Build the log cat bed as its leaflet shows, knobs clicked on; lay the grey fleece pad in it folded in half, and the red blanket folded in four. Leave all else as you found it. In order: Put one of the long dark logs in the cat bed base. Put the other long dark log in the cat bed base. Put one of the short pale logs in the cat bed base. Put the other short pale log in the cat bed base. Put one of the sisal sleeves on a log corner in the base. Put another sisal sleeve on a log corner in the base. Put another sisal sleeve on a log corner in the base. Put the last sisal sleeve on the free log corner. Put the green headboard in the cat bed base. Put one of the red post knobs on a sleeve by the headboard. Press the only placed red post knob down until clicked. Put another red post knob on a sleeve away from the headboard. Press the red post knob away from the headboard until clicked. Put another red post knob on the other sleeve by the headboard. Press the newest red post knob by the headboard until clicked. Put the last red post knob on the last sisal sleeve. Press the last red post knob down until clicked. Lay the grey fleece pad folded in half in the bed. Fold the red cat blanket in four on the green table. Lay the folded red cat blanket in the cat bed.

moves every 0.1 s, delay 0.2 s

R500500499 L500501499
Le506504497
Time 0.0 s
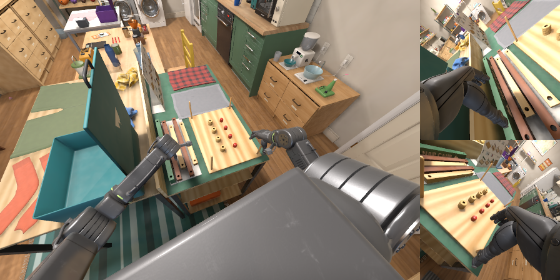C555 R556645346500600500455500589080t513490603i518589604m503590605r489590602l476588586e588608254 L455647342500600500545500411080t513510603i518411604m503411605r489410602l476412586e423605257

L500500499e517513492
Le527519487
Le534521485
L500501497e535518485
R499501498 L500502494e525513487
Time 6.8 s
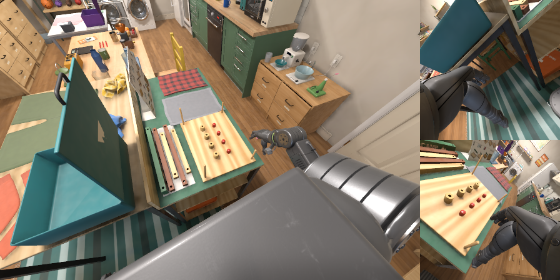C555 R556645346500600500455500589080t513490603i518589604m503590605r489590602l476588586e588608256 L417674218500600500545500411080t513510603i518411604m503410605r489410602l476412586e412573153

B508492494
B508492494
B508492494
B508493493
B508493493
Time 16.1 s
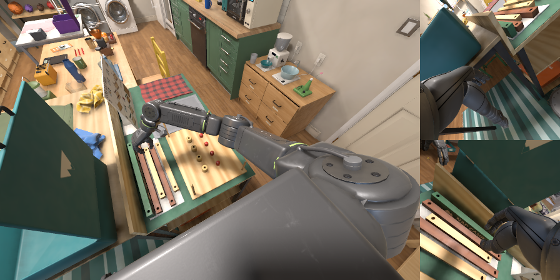C555 R431635336500600500411500454022t513522604i520556605m505556605r492533556l482533550e520589322 L417674218500600500545500411080t513510603i518411604m503410605r489410602l476412586e413573153

hold
R501503500 L501504500
R501509500e499506501 L501509500e498504500
R501516499e500513502 L501516500e497512500
R501523499e500521502 L501524499e497519500
R501529500e500525501 L501530499e499524500
R501532500e499527500 L501533499e500527500
R502532500e499527500 L501532500e500527500
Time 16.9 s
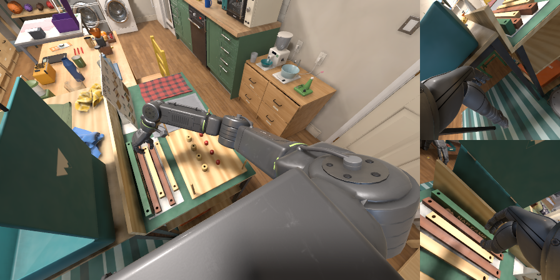C555 R431635336500600500411500454022t513522604i520556605m505556605r492533556l482533550e519589322 L417674218500600500545500411080t513510603i518411604m503410605r489410602l476412586e413573153

R501529499e499526500 L501529500e498525500
R501527500e500525501 L501528500e498523500
R501527500e500525501 L501527500e497523500
R501527500e500525501 L501527500e497523500
R501527500e500525501 L501527500e497522500
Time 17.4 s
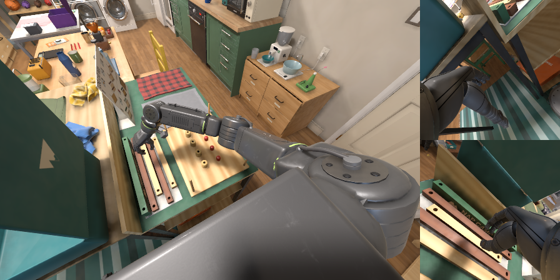C555 R431637336500600500411500454022t513522604i520556605m505556605r492533556l482533550e519590322 L417676218500600500545500411080t513510603i518411604m503410605r489410602l476412586e414575153

R501526500e500524501 L501527499e497522500
R501526500e500524502 L501526499e497522500
R502527499e500525502 L501527499e497523500
R502526499e500525502 L501527500e497522500
R501525499e500524501 L501526500e497522500
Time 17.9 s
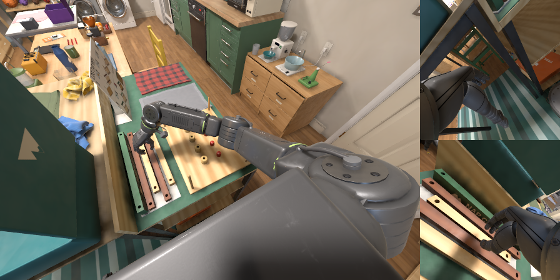C555 R431637336500600500411500454022t513522604i520556605m505556605r492533556l482533550e519590322 L417676218500600500545500411080t513510603i518411604m503410605r489410602l476412586e414575153

R501524500e500523502 L501525500e496520500
R501521500e500522503 L501521500e494518500
R501516500e501518503 L501516500e494512500
hold
hold
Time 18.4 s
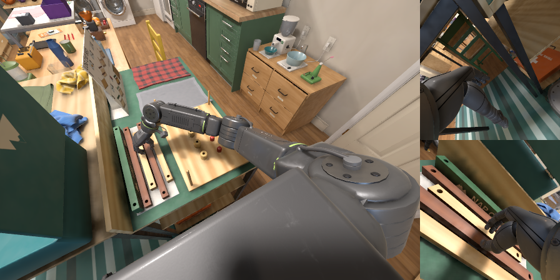C555 R431636336500600500411500454022t513522604i520556605m505556605r492533556l482533550e519589322 L417675218500600500545500411080t513510603i518411604m503410605r489410602l476412586e413574153

hold
hold
R502502500
R502503500499500502500
R502504500498500504500
R503505500496500507500
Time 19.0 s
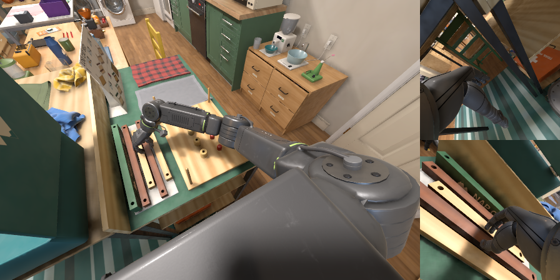C555 R431635336500600500411500454022t513522604i520556605m505556605r492533556l482533550e520589322 L417674218500600500545500411080t513510603i518411604m503410605r489410602l476412586e413573153

R503506501496500508500
R504507501496500509500
R503506501496500507500
R502505501497500505500
R501504500
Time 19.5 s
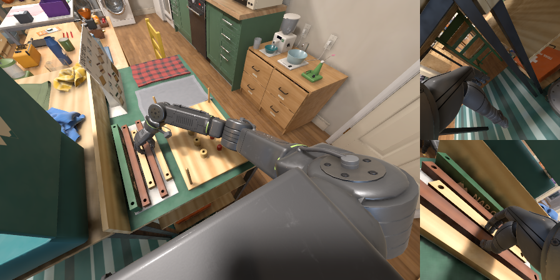C555 R432636337491600496412490454022t513522604i520556605m505556605r492533556l482533550e522592321 L417674218500600500545500411080t513510603i518411604m503410605r489410602l476412586e413573153

R501503500
R501504499
hold
R501504500
R501504500
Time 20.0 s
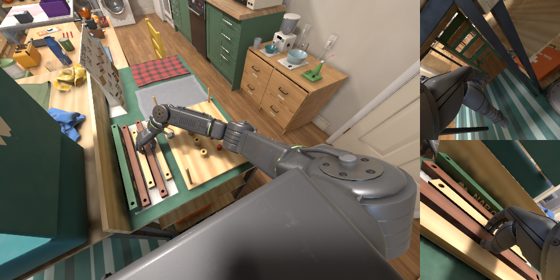C555 R432638337487599493412485454021t513522604i520556605m505556605r492533556l482533550e523594320 L417674218500600500545500411080t513510603i518411604m503410605r489410602l476412586e413573153

R501504500
R502505500
R501500500m500501501 L501501500
R501500500
hold
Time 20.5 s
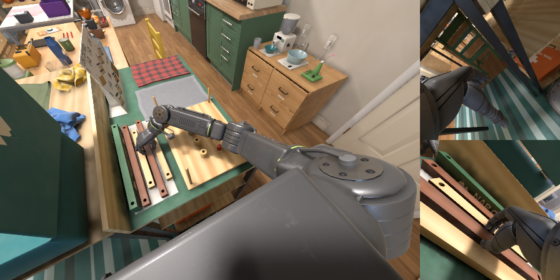C555 R432639337487599493412485454021t513522604i520556605m505556604r492533556l482533550e523594320 L417674218500600500545500411080t513510603i518411604m503410605r489410602l476412586e413573153

hold
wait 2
R503502500500500501500
R504502501
R505502501
R506502502
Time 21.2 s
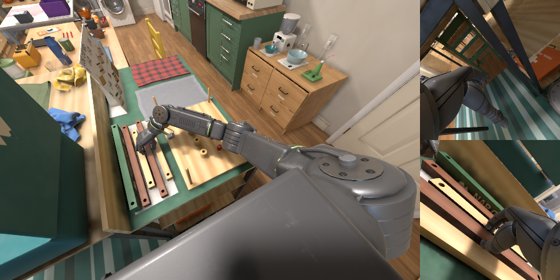C555 R432638337487599493412485454022t513522604i520556605m505557606r492533556l482533550e523594320 L417674218500600500545500411080t513510603i518411604m503410605r489410602l476412586e413573153

R506502502
R506502502
R505502502m500499499
hold
hold
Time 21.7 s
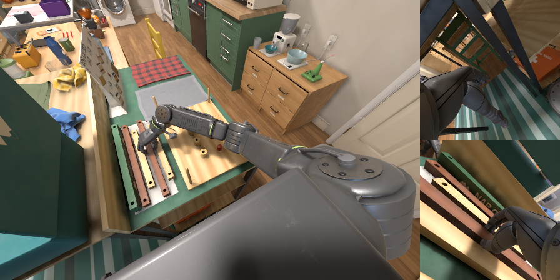C555 R434639337486599493412484454022t513522604i520557605m505557606r492533556l482533550e525594320 L417674218500600500545500411080t513510603i518411604m503410605r489410602l476412586e413573153

Ri501500500
hold
hold
R502501501t500497500i500503500m500502500
R503501501t500496500i500505500m500505501
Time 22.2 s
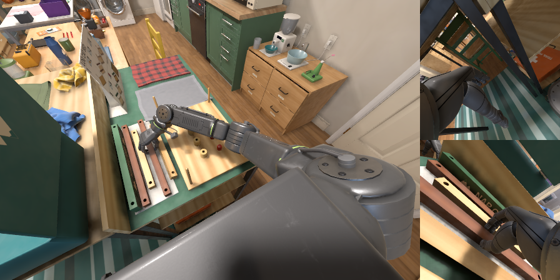C555 R434639338486599493412484454023t513521604i520557605m505557605r492533556l482533550e525594320 L417674218500600500545500411080t513510603i518411604m503410605r489410602l476412586e413573153

R504501502t500496500i499505500
R504501502t500498500i499502500
R505501502
R505501502i500499500
Rm500499500
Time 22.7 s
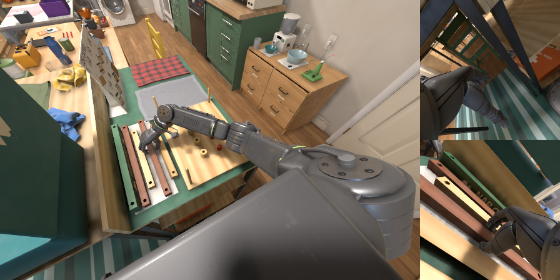C555 R435639338486599493412484454032t512517604i520562605m505561606r492533556l482533550e526595321 L417674218500600500545500411080t513510603i518411604m503410605r489410602l476412586e413573153

hold
hold
hold
hold
hold
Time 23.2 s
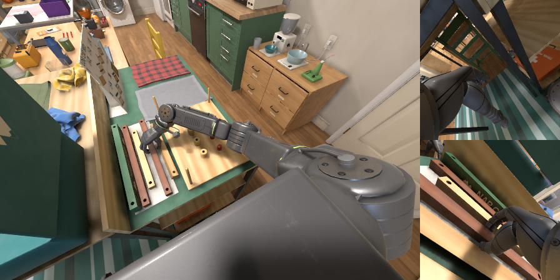C555 R436639339486599493412484454031t513518604i520561605m505561606r492533556l482533550e527595321 L417674218500600500545500411080t513510603i518411604m503410605r489410602l476412586e413573153

hold
R500500500500500499500
R500500500501500497500
R499500499503500495500
R499501498504501493500
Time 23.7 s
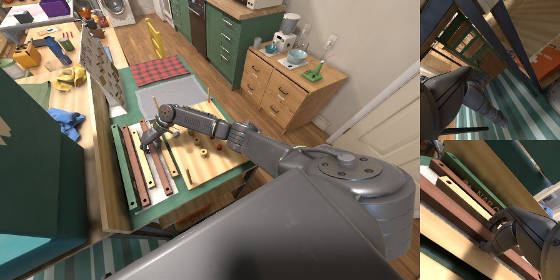C555 R436639339486599493412485454031t512518604i520561605m505561606r492533556l482533550e526595321 L417674218500600500545500411080t513510603i518411604m503410605r489410602l476412586e413573153

R499501498504500493500
R499501498503500495500
R500502499501500497500
R500503499
R501504500
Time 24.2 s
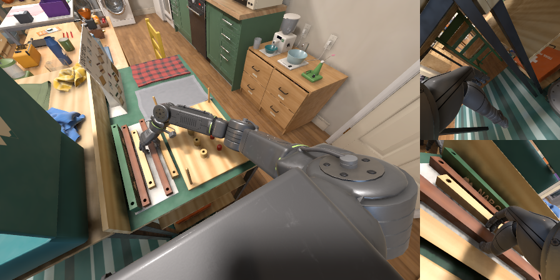C555 R436639339495600497411494454031t512517604i520561605m505561606r492533556l482533550e524593322 L417674218500600500545500411080t513510603i518411604m503410605r489410602l476412586e413573153

R501504500
R501505499
R501504499
hold
R501502500
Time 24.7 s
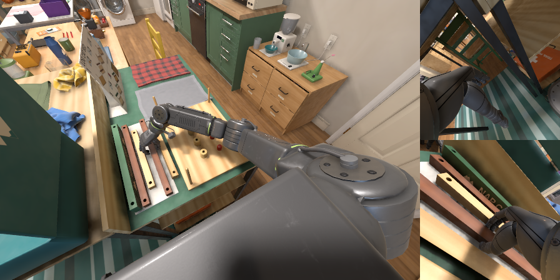C555 R436641338496600497411495454031t512517604i520561605m505561606r492533556l482533550e523593321 L417674218500600500545500411080t513510603i518411604m503410605r489410602l476412586e413573153

hold
hold
hold
Rt500505500i500495500m500495500
hold
Ri500495500m500494500
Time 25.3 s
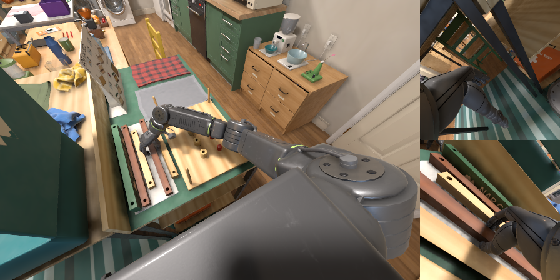C555 R436641338496600497411495454030t512517604i520561605m505560606r492533556l482533550e523593321 L417674218500600500545500411080t513510603i518411604m503410605r489410602l476412586e413573153

Rt500499500i500495500m500499499
Rt501511497i499495498m500494497r500500499l500500499
Rt503525491i499489496m500488495r500500497l501500498
Rt504537484i498484494m499484493
Rt504535484m499484493l501500498
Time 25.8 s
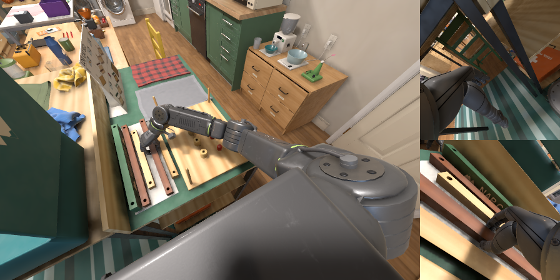C555 R436641338496600497411495454022t513521604i520555605m505556605r492533555l482533550e523593321 L417674218500600500545500411080t513510603i518411604m503410605r489410602l476412586e413573153

Ri497483494m499483492r500500497l501500498
hold
Rl500500498
Rr500500498l500500498
hold
Rr500500498l500501498
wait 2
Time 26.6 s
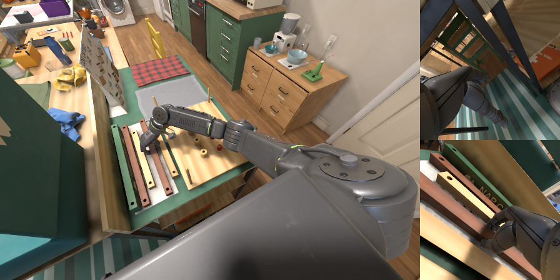C555 R436641338496600497411495454020t513523604i519556605m506556605r492533549l482533544e523593321 L417674218500600500545500411080t513510603i518411604m503410605r489410602l476412586e413573153

R501497500r500501499l500501499
R501493500
R501487500
R501483500
R501480500r500501499l500501499
R501479500
R501477499
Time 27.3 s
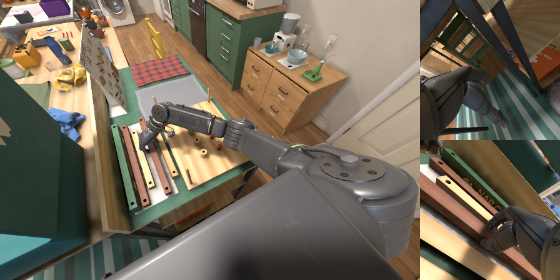C555 R436638338496600497411495454020t513523604i519556605m506556605r492534548l482534543e524592322 L417674218500600500545500411080t513510603i518411604m503410605r489410602l476412586e413573153

R501475499
R501471499r499501500
R501466500e503480514
R501458500e505471519
R502453500e505463522
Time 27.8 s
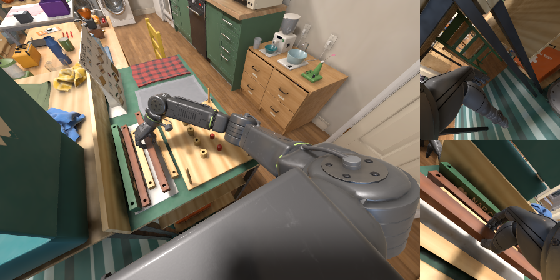C555 R436628338496600497411495454020t513523604i519555605m506556605r492535547l482535542e525589324 L417674218500600500545500411080t513510603i518411604m503410605r489410602l476412586e413573153

R502446500500501500500e505458522
R504442500e506455521
R514445503e515455520
R526452506e525459518
R537468510e536468514
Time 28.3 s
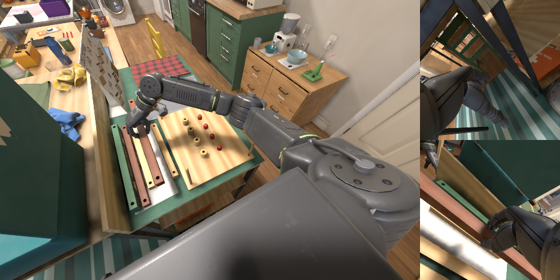C555 R436607338496600498411496455020t513523604i519556605m506556605r491536547l482535542e528575332 L417674218500600500545500411080t513510603i518411604m503410605r489410602l476412586e413573152

R543482512e539481509
R542494512e537490505
R537499511
R530504508
R522507506
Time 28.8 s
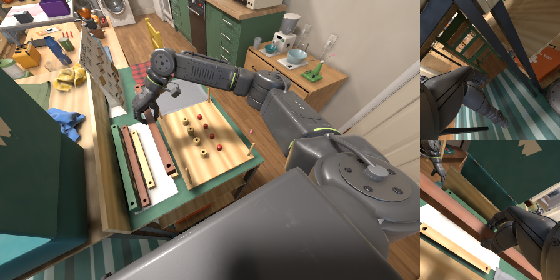C555 R449593342496600498411495455020t513523604i519556605m506556605r491536547l482535542e541564338 L417674218500600500545500411080t513510603i518411604m503410605r489410602l476412586e413573152

R514512503
R508514502500501500500
R504514500
R502512500
R501508500
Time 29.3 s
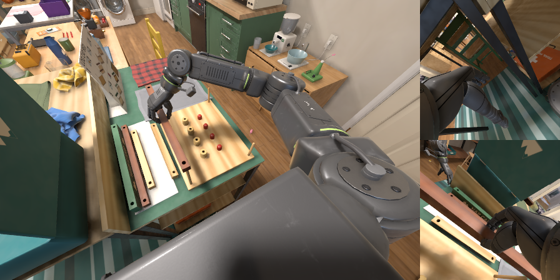C555 R458596345496600498411495455020t513523604i519555605m506556605r491536547l482535542e549565337 L417674218500600500545500411080t513510603i518411604m503410605r489410602l476412586e412573152

hold
hold
hold
R501500499
hold
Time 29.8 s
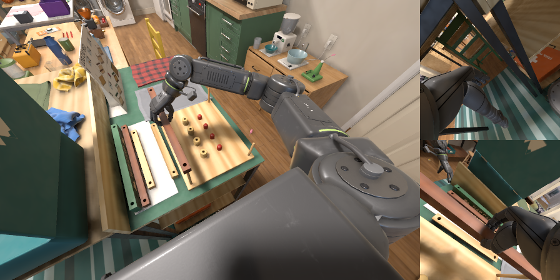C555 R458600345496600498410495456020t513523604i519555605m506556605r491536547l482535542e550566337 L417674218500600500545500411080t513510603i518411604m503410605r489410602l476412586e413573152

hold
R501502499
R502503499499500499500
R502503499
R502503499
R501504499
R501505499500499500500
R501505499
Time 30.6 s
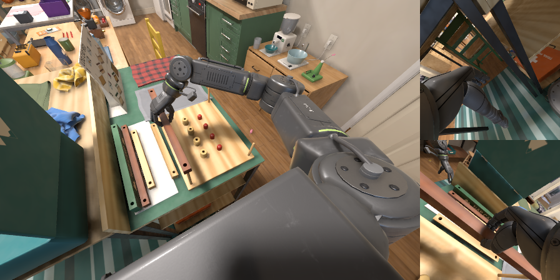C555 R459600345497600497410496456020t513523604i519555605m506556605r491536547l482535542e550567337 L417674218500600500545500411080t513510603i518411604m503410605r489410602l476412586e413573152

R501505500
R501506500
R501506500
R501506499
R501506499
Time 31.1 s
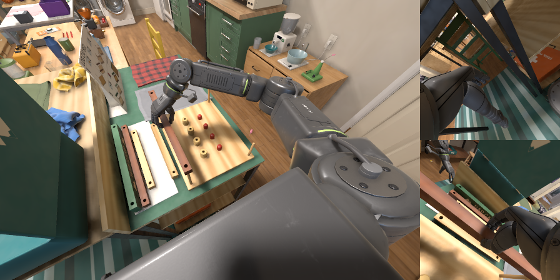C555 R459602345497600497411496455020t513523604i519556605m506556605r491536547l482535542e550568336 L417674218500600500545500411080t513510603i518411604m503410605r489410602l476412586e413573152

R501506499
R501505500
hold
hold
R501501499
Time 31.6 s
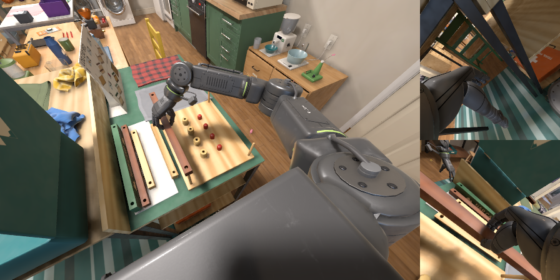C555 R459605345497600497411496455020t513523604i519556605m506556605r491536547l482535542e550569336 L417674218500600500545500411080t513510603i518411604m503410605r489410602l476412586e413573152

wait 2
R501501499
R501503499
R501505500
R501507500
R501507500
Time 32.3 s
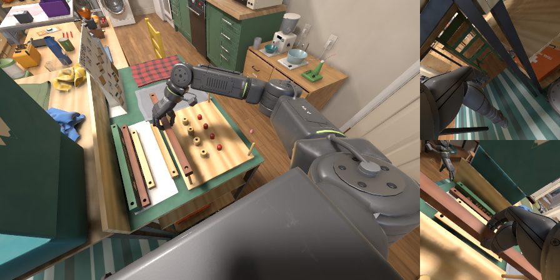C555 R459606345497600497411496455020t513523604i519556605m506556605r491536547l482535542e550569336 L417674218500600500545500411080t513510603i518411604m503410605r489410602l476412586e413573152

R501507499
R501507499
R501508499
R501508499
R501508499
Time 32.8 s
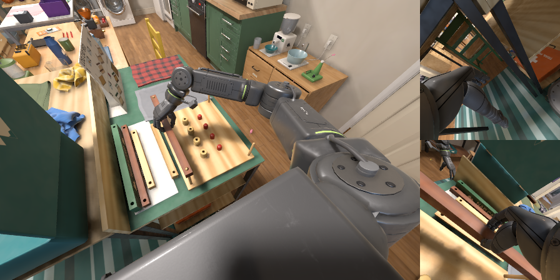C555 R459609345497600497411496455020t513523604i519556605m506556605r491536547l482535542e549571336 L417674218500600500545500411080t513510603i518411604m503410605r489410602l476412586e413573152

R501507500
R501507500
R501507500
R501507499
R501507499
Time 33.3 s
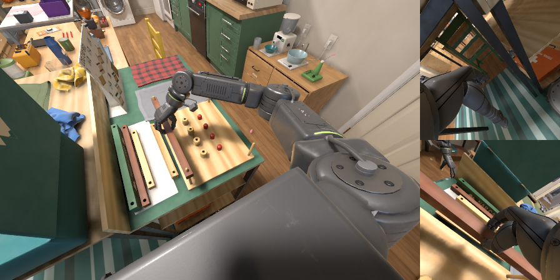C555 R459612345497600497411496455020t513523604i519556605m506556605r491536547l482535542e549572335 L417674218500600500545500411080t513510603i518411604m503410605r489410602l476412586e413573152

R501507499
R501508500i499483494m498483493
R501508500
R501507500
R501507499
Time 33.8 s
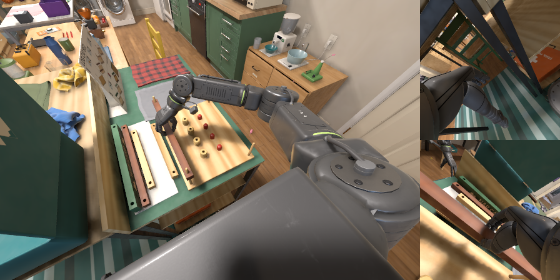C555 R459615345497600497411496455020t513523604i520556605m505556605r491536547l482535542e549573335 L417674218500600500545500411080t513510603i518411604m503410605r489410602l476412586e413573152

R501507499
R501507499
R501507499
R501507499
R501508500
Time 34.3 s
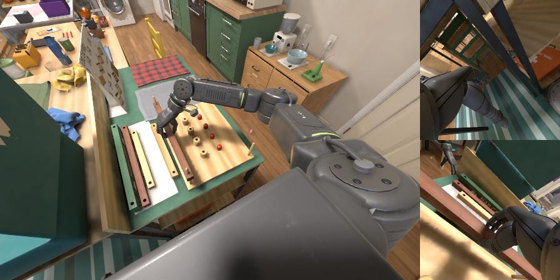C555 R459618345497600497411496455020t513523604i521555605m504556605r491536547l482535542e549575334 L417674218500600500545500411080t513510603i518411604m503410605r489410602l476412586e413573152

R501508500
R501508500e501498500
R501507499
R501507499
R501507499
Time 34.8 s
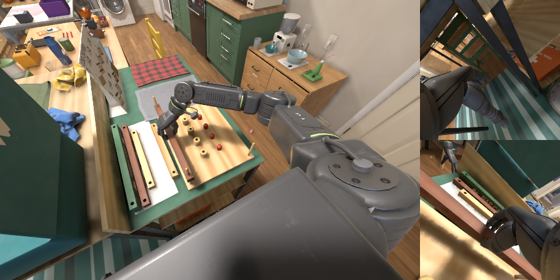C555 R459621345497600497411496455020t513523604i521555605m504556605r491536547l482535542e549576334 L417674218500600500545500411080t513510603i518411604m503410605r489410602l476412586e413573152

R501507500
R501507500
R501507500
R501508499
R501508499
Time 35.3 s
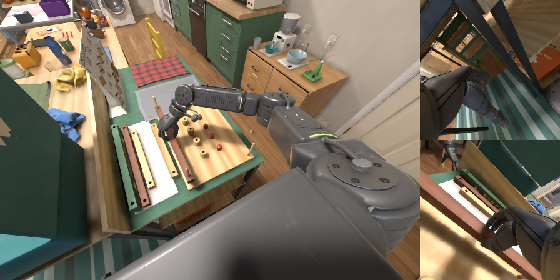C555 R459624345497600497411496455020t513523604i521555605m504556605r491536547l482535542e548577333 L417674218500600500545500411080t513510603i518411604m503410605r489410602l476412586e413573152

R501508499
R501507500i497484494m500484494
R501507500
R501507500
R501507500
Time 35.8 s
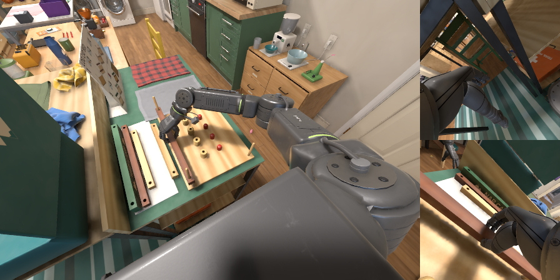C555 R459628345497600497411496455020t513523604i520556605m505556606r491536547l482535542e548578333 L417674218500600500545500411080t513510603i518411604m503410605r489410602l476412586e413573152

R501507499i498483494m499483493
R501507499
R501508499
R500508500500501501500
R500507500
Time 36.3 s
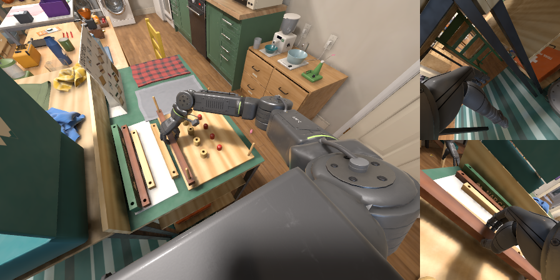C555 R459631345497600497411496455020t513523604i521556605m504556606r491536547l482535542e548580332 L417674218500600500545500411080t513510603i518411604m503410605r489410602l476412586e413573152

R501507500
R501507499500500500500
R501507499
R501507499
R501506500
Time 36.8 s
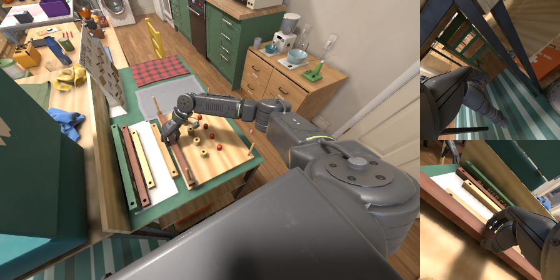C555 R459634345496600497410495456020t512523604i521556605m504556606r491536547l482535542e547581331 L417674218500600500545500411080t513510603i518411604m503410605r489410602l476412586e413573153

R501505500
R500505500
R501505499
R501505499
R501504500
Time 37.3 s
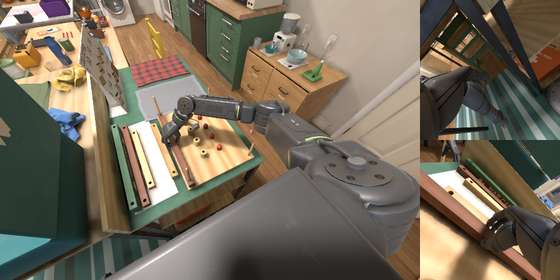C555 R458636345497600496410495456020t512523604i521556605m504556606r491536547l482535542e547582331 L417674218500600500545500411080t513510603i518411604m503410605r489410602l476412586e413573153

R501504500
R501504500
R501504499
R501505499
R501505499
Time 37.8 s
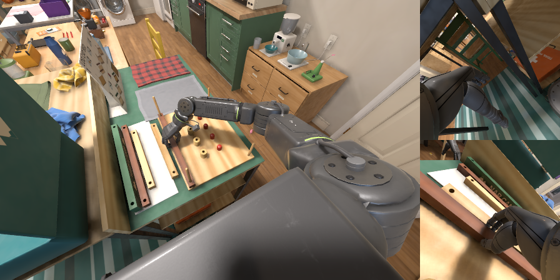C555 R459638345497600497410495456020t512523604i521556605m504556606r491536547l482535542e546583330 L417674218500600500545500411080t513510603i518411604m503410605r489410602l476412586e413573153

hold
hold
R501501500
hold
hold
hold
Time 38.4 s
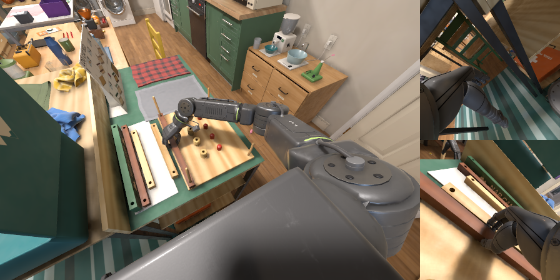C555 R458638345496600497410495456020t513523604i521556605m504556606r491536547l482535542e546584330 L417674218500600500545500411080t513510603i518411604m503410605r489410602l476412586e412573153

R501500500
hold
hold
hold
Rt503532486
R501501499t501516495i499492498m501492497
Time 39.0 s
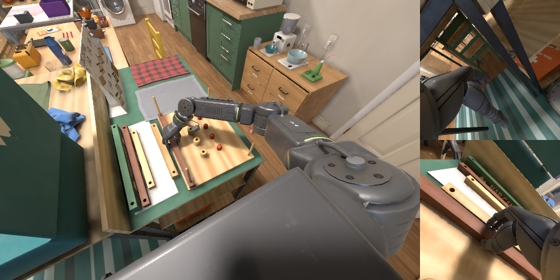C555 R459638345497600497410495456020t512523604i521556605m504556606r491536547l482535542e546584330 L417674218500600500545500411080t513510603i518411604m503410605r489410602l476412586e413573153

Rt501500500i500501500m500500501
Rt500499500m500501500
Rt500499500i500502500m499502500
Rt500499500i500502500m499502500
Rt500498500i500503500m499503500
Rt500491500i500508500m500508499r500499503l500499501
Rt500487500i499513500m501512499l500498504
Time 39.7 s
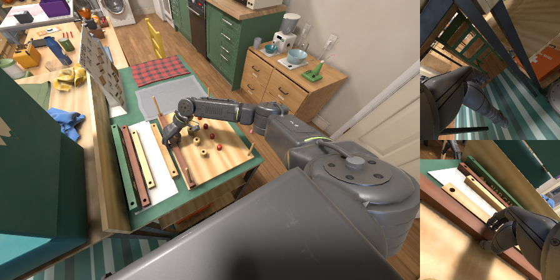C555 R459638345497600497410495456025t512520604i521558605m504558606r491536547l482535542e546584330 L417674218500600500545500411080t513510603i518411604m503410605r489410602l476412586e413573153

Rt500484500i499516500m502515499r501498504l500499503
Rt500485500i499516500m502516500r500499505l501499505
Ri500510500
Rl501499503
Rr500500502
